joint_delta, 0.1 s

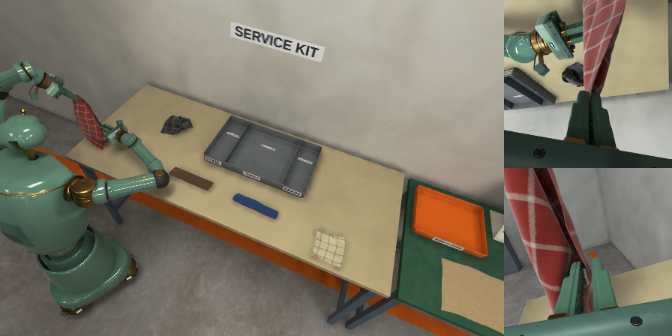R joints 94 50 -80 117 -33 18 -74, 529 -7 143, 17 98 -4, 98 -17 -1, 11. L joints 147 26 -71 95 146 -113 76, 481 35 364, 44 -36 -82, 64 77 1, 2. Torso joints 156. Base. Camera -287 -1095 1287, 60 17 -78, 35 -93 7

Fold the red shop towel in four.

R500502497507500494503489 L500500500500500500501498 B500500500
